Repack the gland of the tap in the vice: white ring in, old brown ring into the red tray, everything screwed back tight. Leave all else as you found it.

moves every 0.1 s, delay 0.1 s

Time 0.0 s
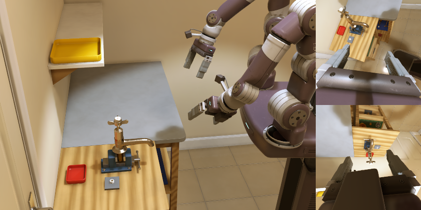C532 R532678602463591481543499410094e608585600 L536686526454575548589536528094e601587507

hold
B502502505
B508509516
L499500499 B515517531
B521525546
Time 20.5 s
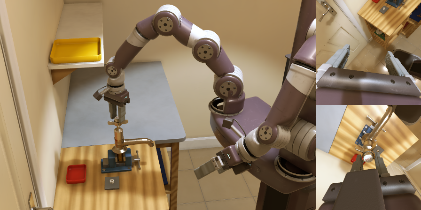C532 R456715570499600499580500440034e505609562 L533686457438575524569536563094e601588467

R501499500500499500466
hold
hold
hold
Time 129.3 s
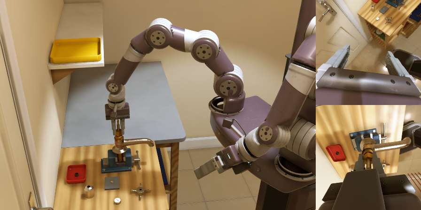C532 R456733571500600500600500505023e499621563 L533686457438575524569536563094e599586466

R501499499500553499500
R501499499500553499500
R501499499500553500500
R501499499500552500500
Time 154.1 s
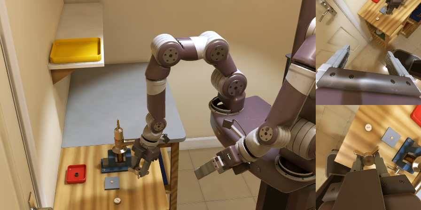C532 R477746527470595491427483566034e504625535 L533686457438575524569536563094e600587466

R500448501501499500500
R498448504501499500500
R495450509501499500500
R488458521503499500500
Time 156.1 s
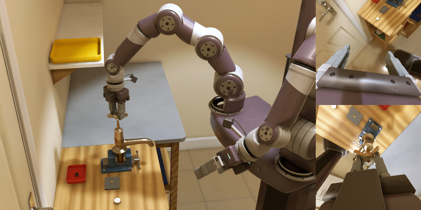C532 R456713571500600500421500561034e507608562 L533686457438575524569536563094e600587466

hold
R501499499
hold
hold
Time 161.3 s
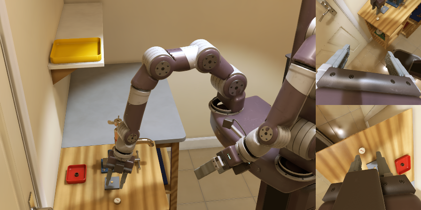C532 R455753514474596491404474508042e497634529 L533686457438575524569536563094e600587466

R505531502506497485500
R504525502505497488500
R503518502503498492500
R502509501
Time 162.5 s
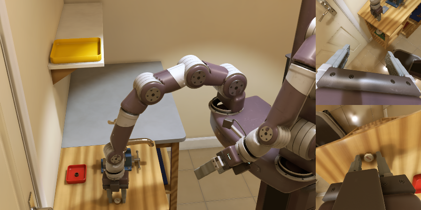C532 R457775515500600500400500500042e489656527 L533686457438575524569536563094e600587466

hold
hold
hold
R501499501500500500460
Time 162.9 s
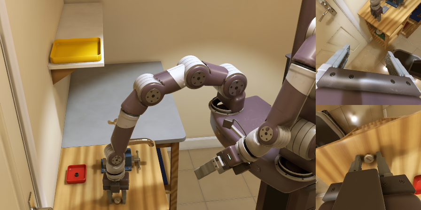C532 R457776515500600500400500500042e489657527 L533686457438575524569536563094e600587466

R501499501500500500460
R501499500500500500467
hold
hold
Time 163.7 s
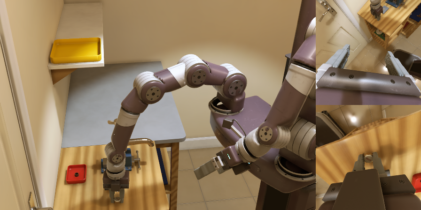C532 R457774515499600499400499500025e490655527 L533687457438575524569536563094e600587466

R498468499495502513500
R497466498494501516500
R497464498494501516500
R498460499495503512500
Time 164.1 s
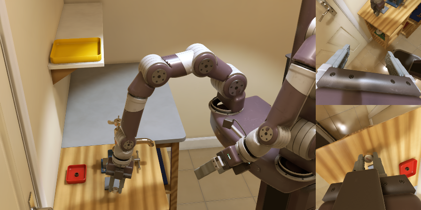C532 R455758515476597492403477503025e494640528 L533686457438575524569536563094e600587466

R499456500496504507500
R499452500497504503500
R500449500498505500500
R501449502498506498500
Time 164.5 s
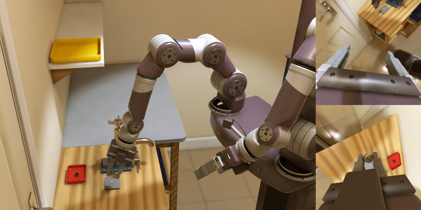C532 R455738514466593488406467510025e502624531 L533687457438575524569536563094e600587466

R500450505499506498500
R499453516500506499500
R499460529501506499500
R499472541502506499500
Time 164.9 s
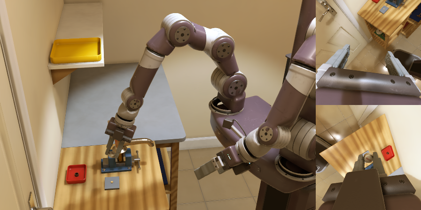C532 R455717519466593490407468519025e512608537 L533687457438575524569536563094e600587466

R499483549503506500500
R498489553503506500500
R498492554504506499500
R499493552504506497500
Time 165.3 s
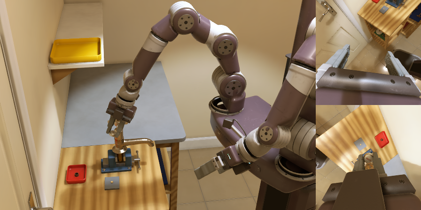C532 R454710540465594495409468527025e517602547 L533686457438575524569536563094e600587466

R500493550504506495500
R502494544503504490500
R503497537502502484500
R503500532501502482500
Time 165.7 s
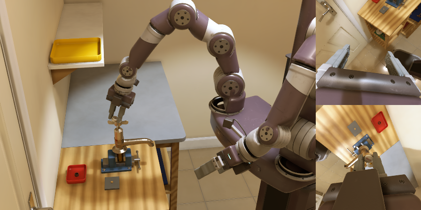C532 R454707560476597501408477531025e517601555 L533686457438575524569536563094e600587466

R503504528500502484500
R503509518499501488500
R503512508499501492500
R502508502500501496500
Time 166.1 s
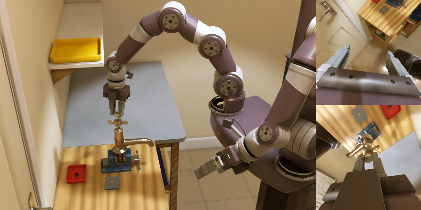C532 R455710570496600500406496533025e509606561 L533686457438575524569536563094e600587466

hold
hold
hold
R501503500
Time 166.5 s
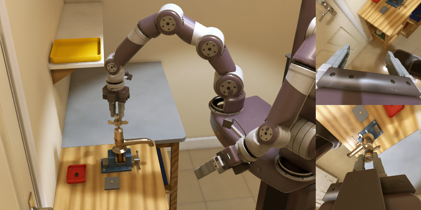C532 R456712571500600500406500534025e507608562 L533686457438575524569536563094e600587466

R501506500
R501507500
R501507500
R501504499
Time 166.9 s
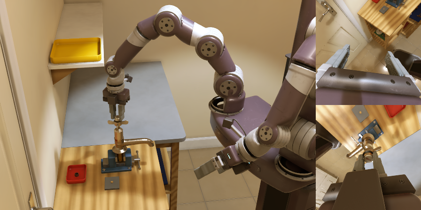C532 R456715571500600500406500534026e506610562 L533686457438575524569536563094e600587466

hold
hold
hold
R501501500500511500500
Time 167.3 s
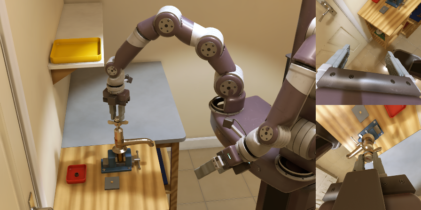C532 R456715571500600500406500534025e506610562 L533686457438575524569536563094e600587466

R501501500500525500500
R501501500500538500500
R501501500500548500500
R501501500500553500500
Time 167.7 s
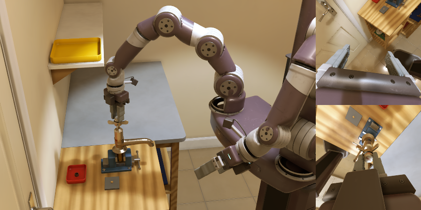C532 R456715571500600500423500564025e506610562 L533686457438575524569536563094e600587466

R501501500500555500500
R501501500500555500500
R501501500500555500500
R501501500500554500500
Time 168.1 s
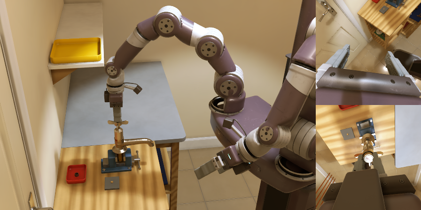C532 R456715571500600500494500600025e506610562 L533686457438575524569536563094e600587466

R501500500500553500500
R501500500500554500500
R501500500500554500500
R501500500500553500500
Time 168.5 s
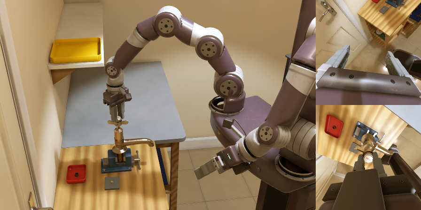C532 R456715571500600500576500565025e506610562 L533686457438575524569536563094e600587466

R501500500500553500500
R501500500500553500500
R501500500500554500500
R501500500501554500500
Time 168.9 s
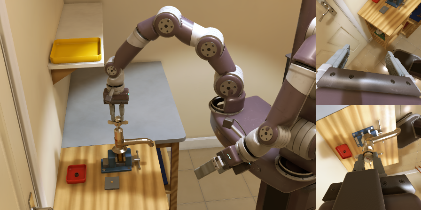C532 R456715570500600500599500489025e506610562 L533686457438575524569536563094e600587466

R501500500501554500500
R501500500500553500500
R501500500500553500500
R501500500500554500500
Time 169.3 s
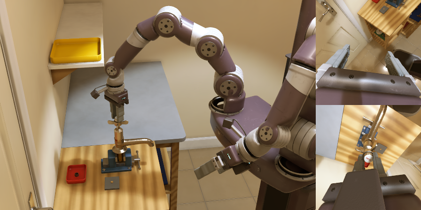C532 R456715571500600500559500420025e506610562 L533686457438575524569536563094e600587466

R501500500500551500500
R501500500500531500500
hold
hold
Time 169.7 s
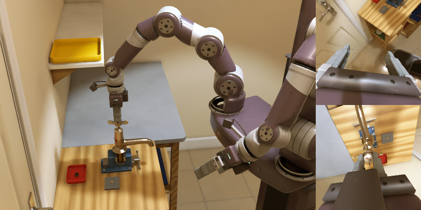C532 R456715571500600500506500400025e506611562 L533686457438575524569536563094e600587466

hold
R501500500500500500510
R501500500500500500508
hold
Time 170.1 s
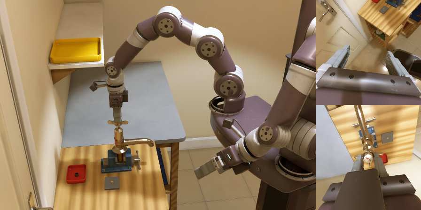C532 R456716571500600500504500400035e506611562 L533686457438575524569536563094e600587466

hold
R501498500500488501500
R501498500500467500500
R501499499500453500500
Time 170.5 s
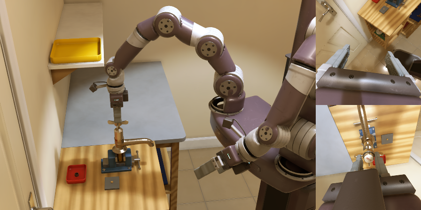C532 R456716571500600500519500402033e506610562 L533686457438575524569536563094e600587466

R501499499500449500500
R501499500500449500500
R501499500500449500500
R501499500500449500500
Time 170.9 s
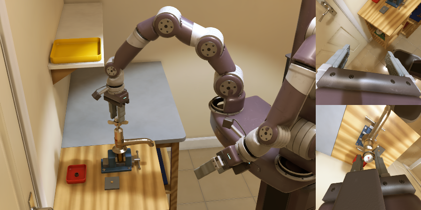C532 R456716571500600500582500443033e506611562 L533686457438575524569536563094e600587466

R501499500500449500500
R501499500500448500500
R501499500500448500500
R501499499500449500500
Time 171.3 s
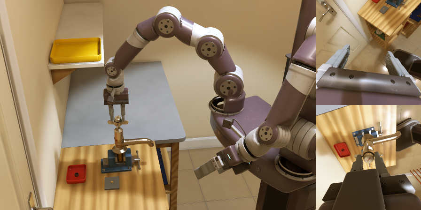C532 R456716571500600500598500518033e506611562 L533686457438575524569536563094e600587466

R501498499499448500500
R501498500500449500500
R501499500500450500500
R502499500500449500500
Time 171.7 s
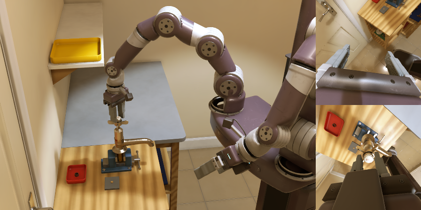C532 R456716571500600500557500582033e506610562 L533686457438575524569536563094e600587466

R501499500500448500500
R501499500500449500500e497497500 Le500501500
R501499500500449500500
R501499500500449500500
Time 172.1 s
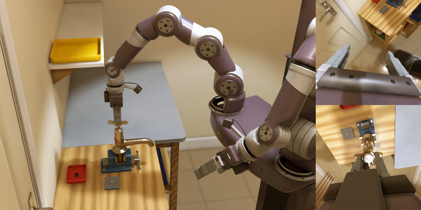C532 R456715571500600500481500598033e505610562 L533686457438575524569536563094e600587466

R501499499500449500500
R501499499500450500500
R501499500500450500500
R502499500500448500500
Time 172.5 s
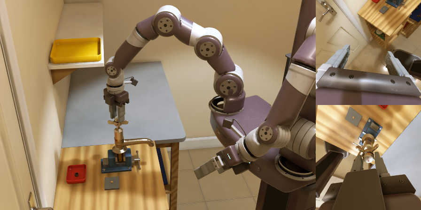C532 R455715571500600500418500557033e505610562 L533686457438575524569536563094e600587466

R502499500500449500500
R501499499500449500500
R501499499500449501500
R501499500500460501500
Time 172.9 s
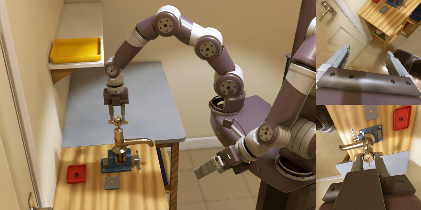C532 R456716571500600500402500482033e505610562 L533686457438575524569536563094e600587466

R501499500500481500500
hold
hold
R501498500500501500466
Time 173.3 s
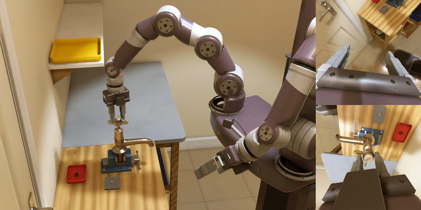C532 R456716571500600500410500456033e505610562 L533686457438575524569536563094e600587466

hold
hold
hold
hold
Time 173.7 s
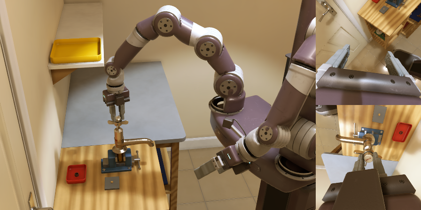C532 R456715571500600499410500457025e505610562 L533686457438575524569536563094e600587466

hold
R501499500501522501500
R501499500501543501500
R501499500500551500500
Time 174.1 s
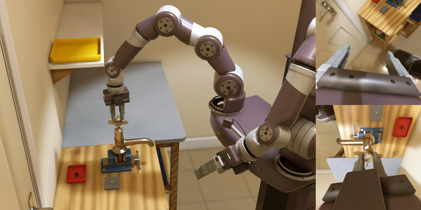C532 R456715571500600500402500479025e505610562 L533686457438575524569536563094e600587466

R501499500500551500500
R501499500500551500500
R501499500500552501500
R501499500500551501500
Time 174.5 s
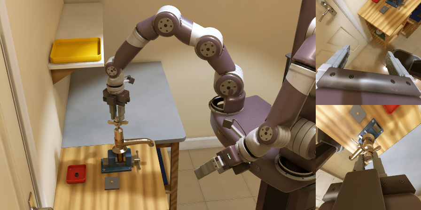C532 R456715571500600500416500554025e505610562 L533686457438575524569536563094e600587466

R501499500500551500500
R501499500500551500500
R501499500500552500500
R501499500500552500500
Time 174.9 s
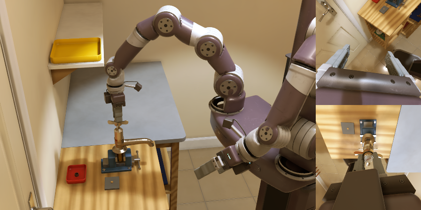C532 R456715571500600500479500598025e505610562 L533686457438575524569536563094e600587466

R501499500500551500500
R501499500501551500500
R501499500501551500500
R501499500500551500500
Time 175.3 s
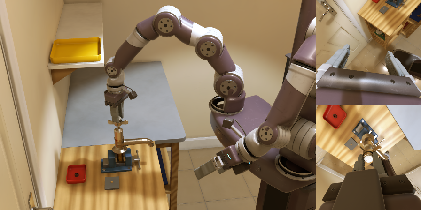C532 R456716570500600500554500584025e505610562 L533686457438575524569536563094e600587466

R501499500500552500500
R501499500500551500500
R501499500500551500500
R501499500500551500500
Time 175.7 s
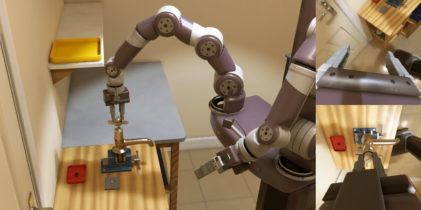C532 R456716570500600500598500521025e505610562 L533686457438575524569536563094e600587466

R501499500500552500500
R501499500500552500500
R501499500500552500500
R501499500500551500500
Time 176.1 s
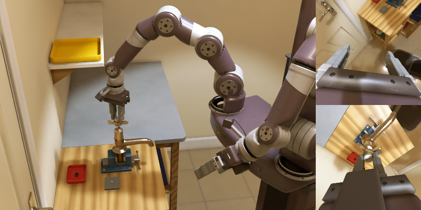C532 R456716570500600500584500445025e505610562 L533686457438575524569536563094e600587466

R501500500500551500500
R501500500500551500500
R501500500500548500500
R501500500500530500500
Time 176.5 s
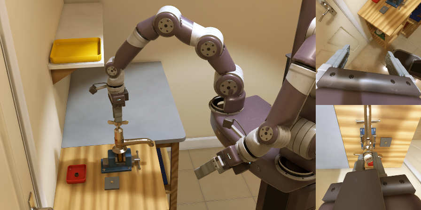C532 R456716571500600500521500402025e505610562 L533686457438575524569536563094e600587466

hold
hold
hold
R501499500500500500510
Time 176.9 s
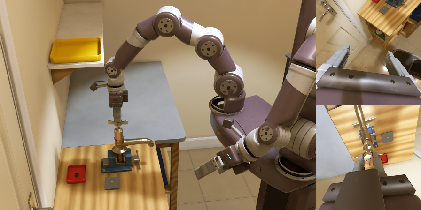C532 R456716571500600500504500400025e505610562 L533686457438575524569536563094e600587466

R501499500500500500508
hold
hold
R502499500500488500500
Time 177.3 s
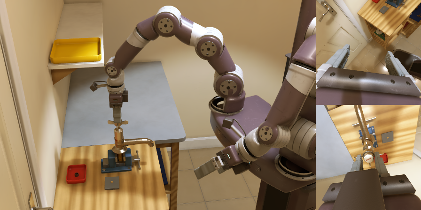C532 R456716571500600500504500400033e505610562 L533686457438575524569536563094e600587466

R502499500500467500500
R501499500500454500500
R501499499500450500500
R501499499500449500500
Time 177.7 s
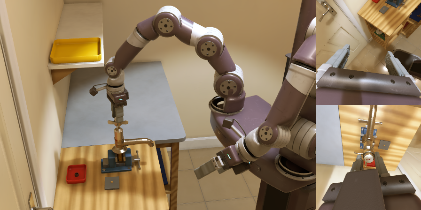C532 R456716571500600500544500410033e505610562 L533686457438575524569536563094e600587466

R501499500500449500500
R501499500500449500500
R501499500500449500500
R501499500500448500500
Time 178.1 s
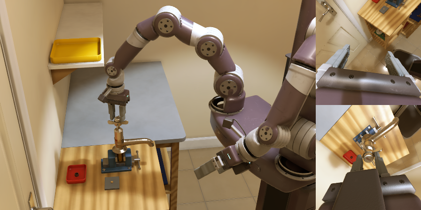C532 R456716571500600500597500477033e505610562 L533686457438575524569536563094e600587466

R501499500500448500500
R501499499500449500500
R501499499500449500500
R501499500500449500500
